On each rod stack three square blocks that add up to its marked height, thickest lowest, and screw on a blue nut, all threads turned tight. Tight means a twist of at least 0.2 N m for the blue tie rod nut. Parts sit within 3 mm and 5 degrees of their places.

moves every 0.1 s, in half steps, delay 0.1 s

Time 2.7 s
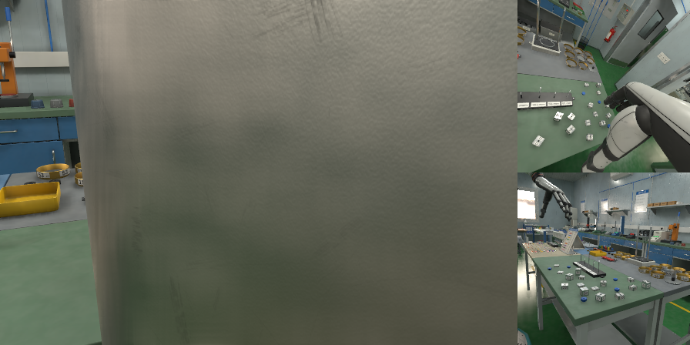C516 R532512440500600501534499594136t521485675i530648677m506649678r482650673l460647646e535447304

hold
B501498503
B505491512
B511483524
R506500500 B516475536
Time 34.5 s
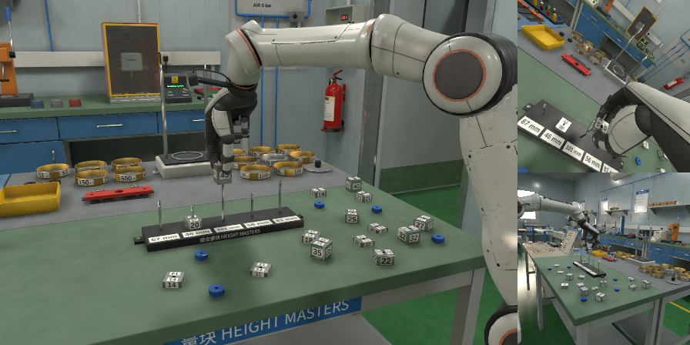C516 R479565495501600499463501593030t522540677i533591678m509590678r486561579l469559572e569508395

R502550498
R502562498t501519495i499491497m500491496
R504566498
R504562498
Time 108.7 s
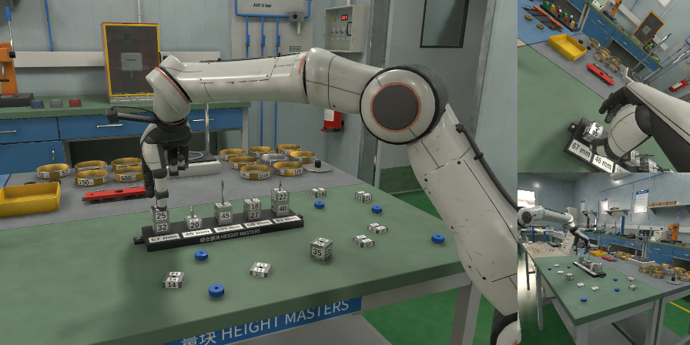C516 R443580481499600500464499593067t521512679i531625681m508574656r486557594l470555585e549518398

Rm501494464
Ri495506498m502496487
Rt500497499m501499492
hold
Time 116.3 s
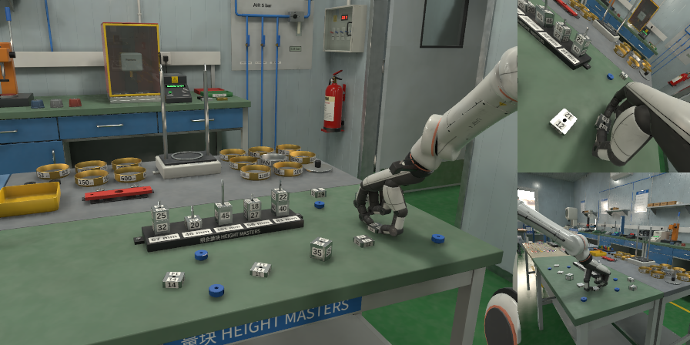C516 R574608494500600500451500587015t524542654i525593656m509562590r486559580l469559573e594501375

Rm500502498r500502499l500501499
hold
R502496500
R500488500
R490478497
R476470496
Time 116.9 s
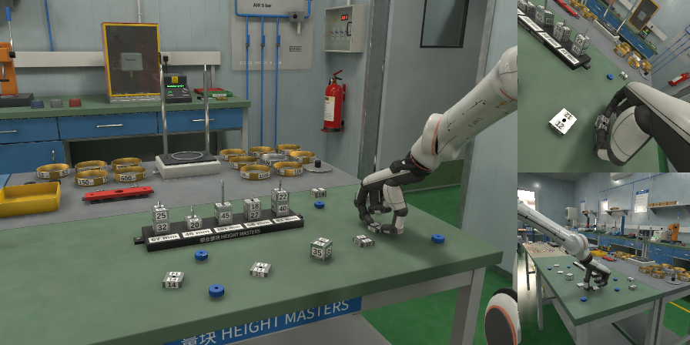C516 R574607494500600500451500587016t524542655i525593656m509564589r486560580l469560572e594501374

R454452495
R438434494500502498500
R428424491t500506498
R424424491500502500500i500495499
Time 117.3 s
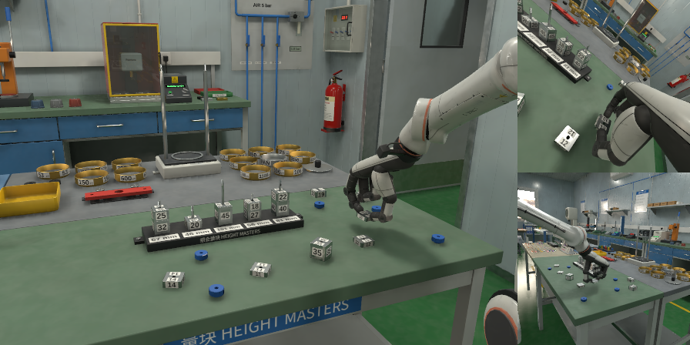C516 R563595493501600500452500588015t524542655i525592656m509564589r486560580l469560572e594501368

R422422492498502502500
R420426492498502502500t501506498
R415436490500502502500i501495498
R409448487500502502500
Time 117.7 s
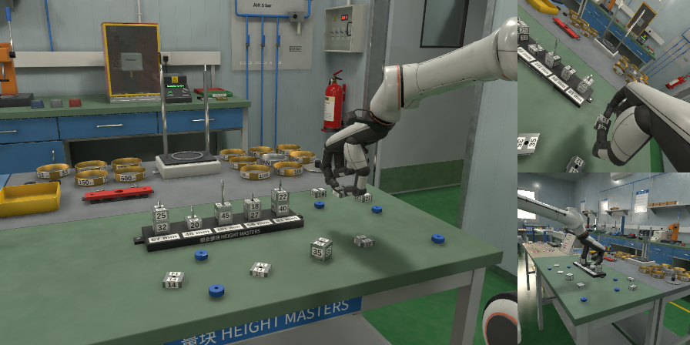C516 R548581492501600500454500589015t524542655i524592656m509564589r486560580l469560572e595501367

R401464489500502500500
R399482489500502500500
R395494486500502502500
R399498487500502502500
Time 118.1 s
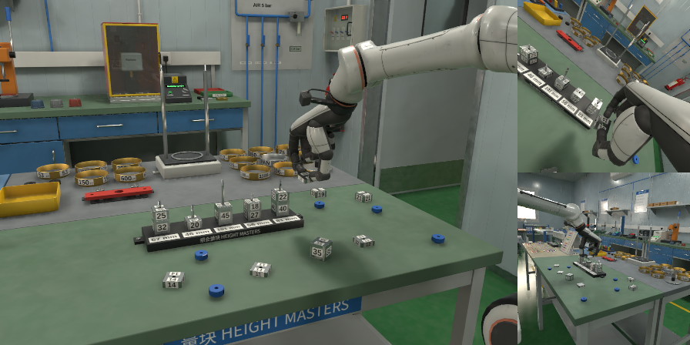C516 R524573489501600500456501590015t524542655i525592656m509564589r486560580l469560572e592501374

R397500487500502502500
R397500489500504502500
R399500489
R397500487502502502500
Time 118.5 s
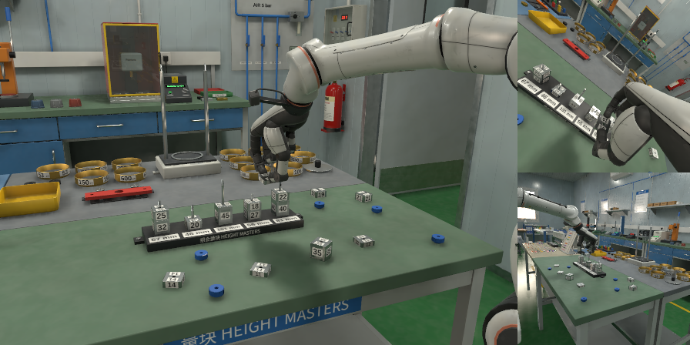C516 R503573487501600500458501591015t524542655i525592656m509564589r486560580l469560572e586502380

R399498487502502502500
R397498487500502502500
R399498489500502502500
R397498489500502502500
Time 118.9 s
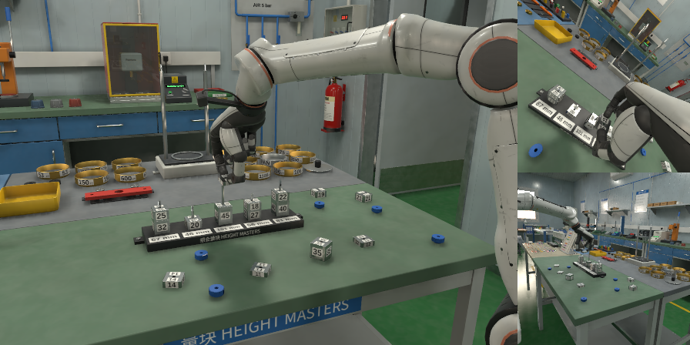C516 R477573485501600500460501592015t524542655i525592656m509564589r486560580l469560572e571506390

R399498487502502502500
R401500487502504502500
R411508488
R424518491
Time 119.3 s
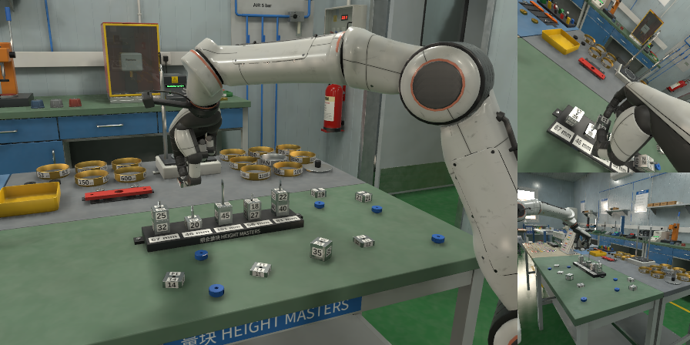C516 R455573482501600500463501593015t524542655i525592656m509564589r486560580l469560572e555514396

R450528494
R470532496500500504500
R490526497
R500518500
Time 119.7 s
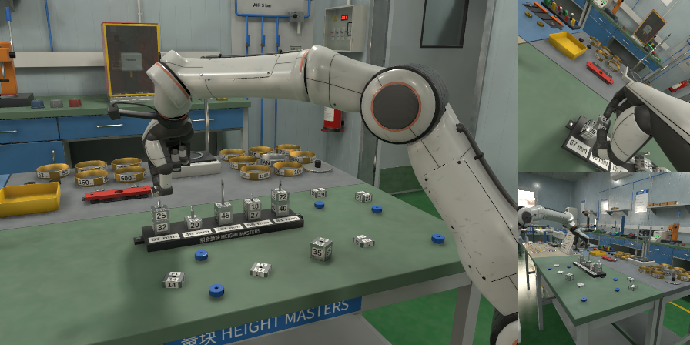C516 R445579481501600500463501593015t524542655i525592656m509564589r486560580l469560572e549518398

R504508500
hold
hold
hold
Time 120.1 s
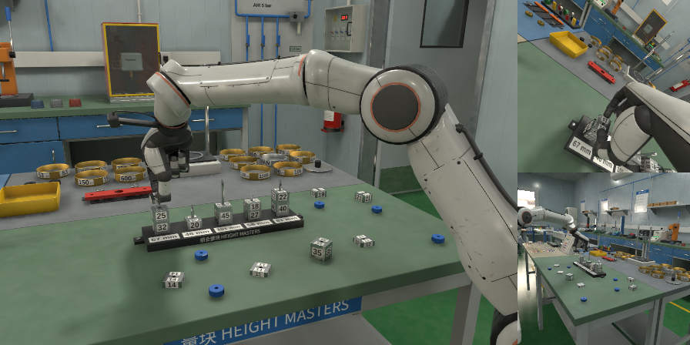C516 R444582481500600500463500593015t524542655i525592656m509564589r486560580l469560572e549518398

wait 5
R504496498
hold
hold
hold
R502496500492502499500
R502496502484502499500
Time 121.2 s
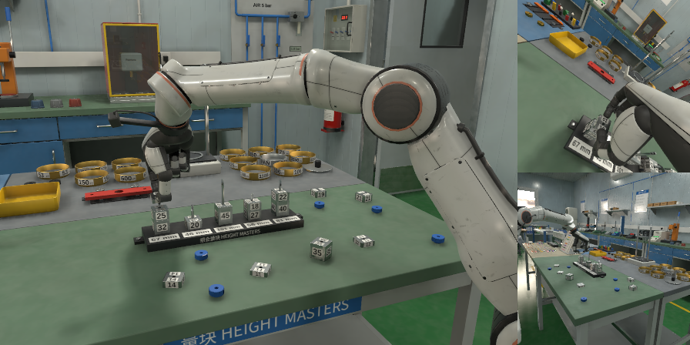C516 R445582481500600499463501593015t524542655i525592656m509564589r486560580l469560572e549518399

R504498502480502499500
R504498500480502499500
R502496500488500499500
hold
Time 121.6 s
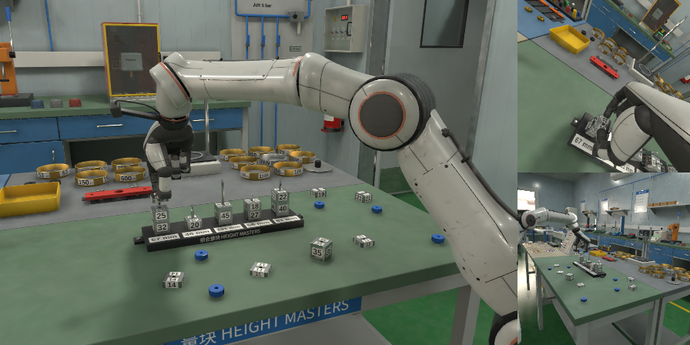C516 R445582481501599485465514593015t524542655i525592656m509564589r486560580l469560572e546522404

hold
hold
hold
R502498500498498502500t501512495i502490496m500500502r500500501l501499502
R502498502498496502500t502520491i503483492m500499503r500500502
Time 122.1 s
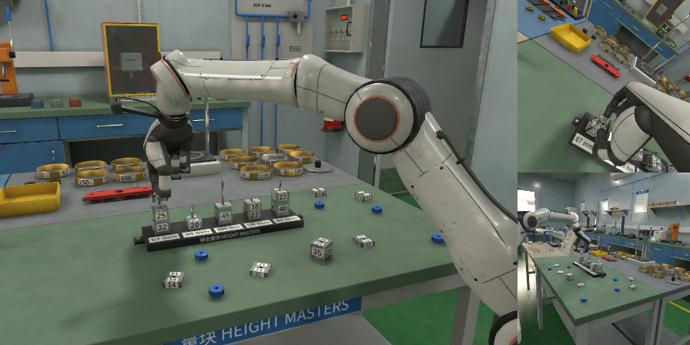C516 R445582481501599485464515592015t524542655i525592656m509564589r486560580l469559572e546523404

R502502502t502524489i504479489m500500501r500500501l501500501
R502504498i504478489r499501499
R502508498l500501499
R502508500m500500499
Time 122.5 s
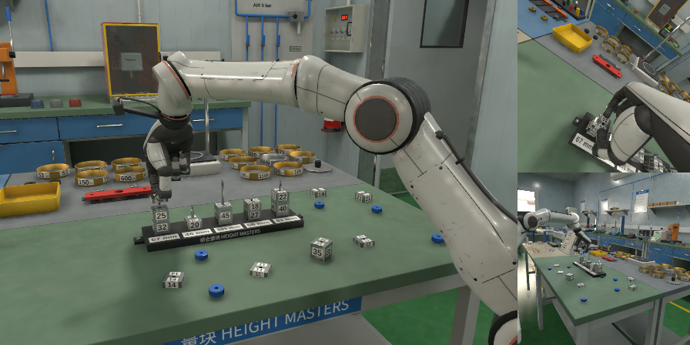C516 R444583481501599484463515591014t524542655i525592656m509564590r486561581l469559573e546523404

R502508500t503523489i503479490r500500499
R504506498
R504506498
R502508498t501517493i502484493
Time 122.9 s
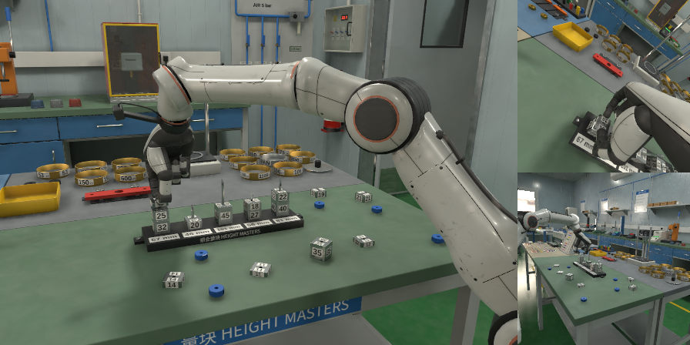C516 R445586481501599484463515591014t524542655i525592656m509564589r486561580l469560573e546522404

R502508500t500506498i501495498
R502506500t500499500i501500500
Ri500502500
R502500498t500497500i500503500
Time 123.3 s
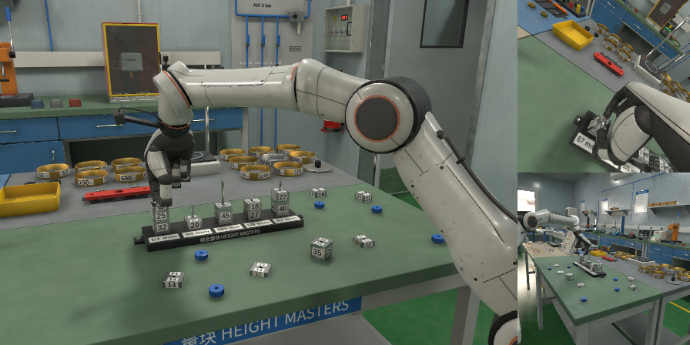C516 R444587481501599484463515591015t524542655i525592656m509564589r486561580l469560573e546523404

Rt500497500i500503500
Rt499493500i499505500m500499502r500499502l500499502
Rt499493500i499505500m500499508r500498506l500500504
Ri499504500m500499508r500499505l501498505
